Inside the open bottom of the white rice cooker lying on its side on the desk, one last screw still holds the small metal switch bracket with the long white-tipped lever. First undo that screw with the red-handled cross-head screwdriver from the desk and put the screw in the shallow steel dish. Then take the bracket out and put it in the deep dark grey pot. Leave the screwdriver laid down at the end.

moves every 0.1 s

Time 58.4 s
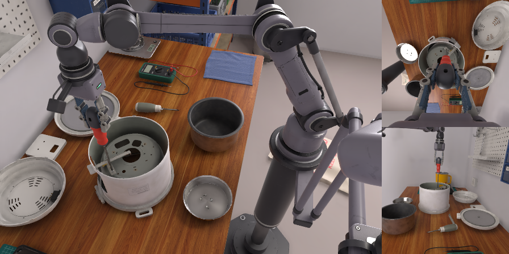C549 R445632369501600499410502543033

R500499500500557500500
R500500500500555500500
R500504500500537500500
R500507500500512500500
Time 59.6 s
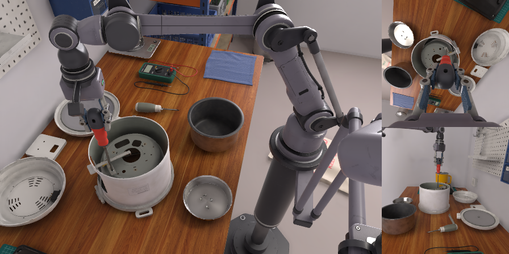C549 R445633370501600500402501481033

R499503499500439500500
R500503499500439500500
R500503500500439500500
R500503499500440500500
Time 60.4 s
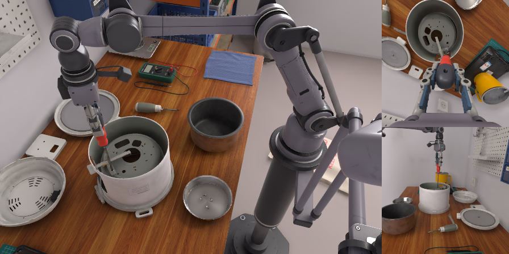C549 R445633370499600502536502407033

R500503499500441499500
R500503500500441500500
R500503500500441500500
R500503500500441499500
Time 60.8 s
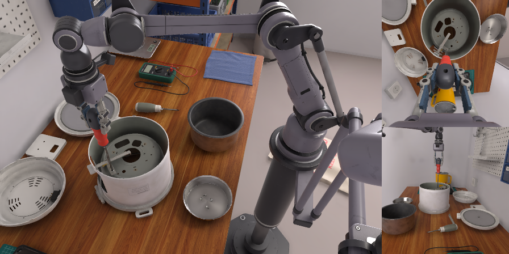C549 R445633370498600502594503465033

R500503499500441499500
R500503500500441500500
R500503500500441500500
R500503500500441499500
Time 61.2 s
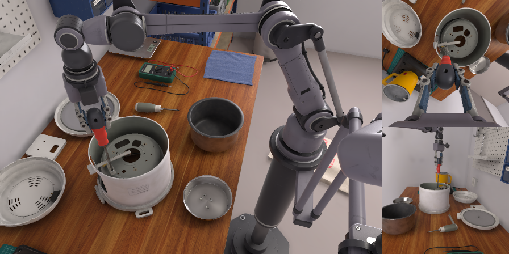C549 R445633370497600500588503548033

R500503499501440500500
R500503500500442500500
R500502500500443499500
R500500500500460499500
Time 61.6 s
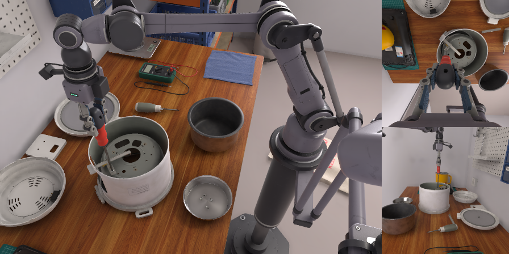C549 R445633370498600498522502598033

R500496500500483500500
R501495500500496500500
R503496500
R503498500
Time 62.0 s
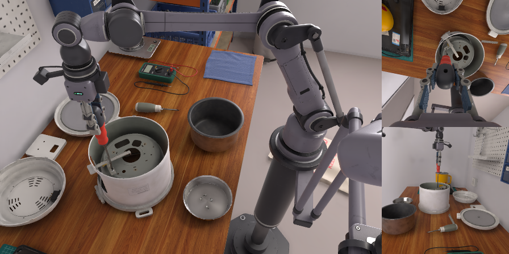C549 R446632369499600498507502600033

hold
hold
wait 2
R498500500500524500500
R497500500500548500500
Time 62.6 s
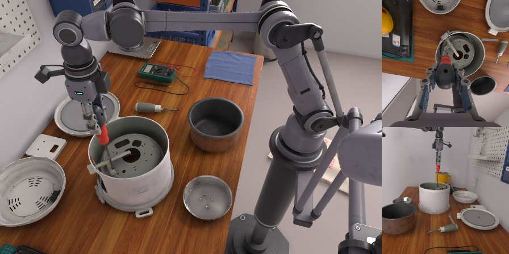C549 R446632370499600498520502598033

R497500500500557500500
R499500500500557500500
R500500500500557499500
R500500499500557499500
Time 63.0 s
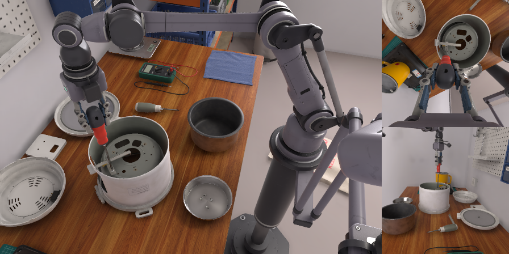C549 R445632370498600500587502550033

R500500499500557500500
R500500500500558500500
R500500500500558500500
R500499500500557500500
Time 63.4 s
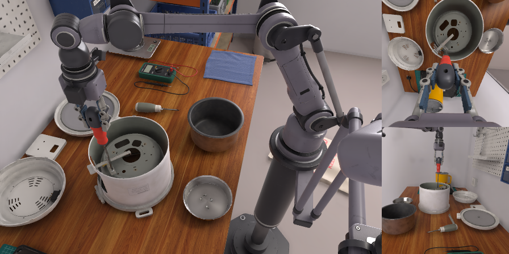C549 R445632369498600502595502468033

R500499500500558500500
R500500500500558499500
R500500500500559499500
R500500500500558500500
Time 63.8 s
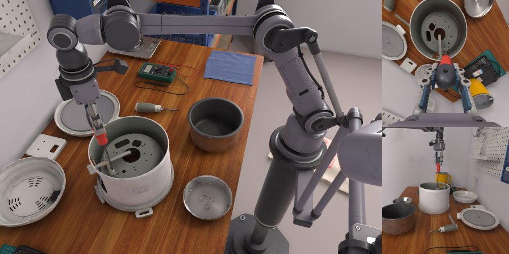C549 R445632369501600503537502407033

R500500500500558500500
R500500500500557500500
R500499500500558500500
R500499500500559500500
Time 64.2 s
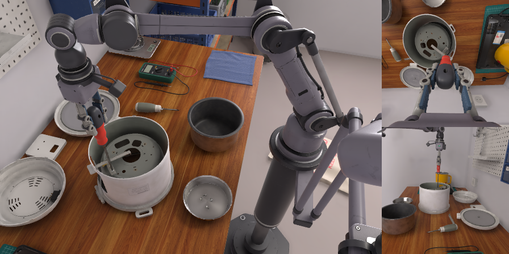C549 R445632369502600502454502411033

R500500500500560500500
R500500500500561500500
R500500500500560500500
R500499500500559500500
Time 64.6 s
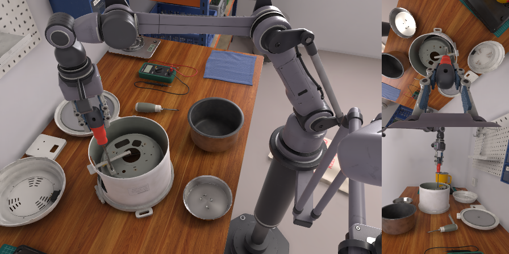C549 R445632369502600500402502479033

R500499501500559500500
R500500501500557500500
R500500500500558500500
R500500500500558500500
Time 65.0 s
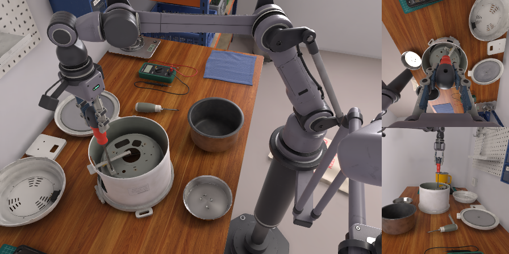C549 R445632369501600498421502561033

R500500500500555500500
R500503500500537500500
R501506500500511500500
R501506500500483500500
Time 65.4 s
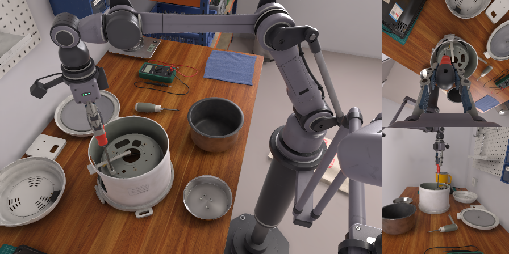C549 R445633369500600498462502593033

R500503500500461500500
R499503500500451500500
R500503500500449500500
R500503500500448500500
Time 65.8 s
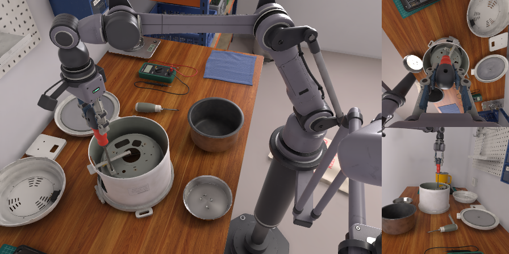C549 R445633370501600498415502552033

R500503500500448500500
R499503499500447500500
R499503499500448500500
R499503499500448500500
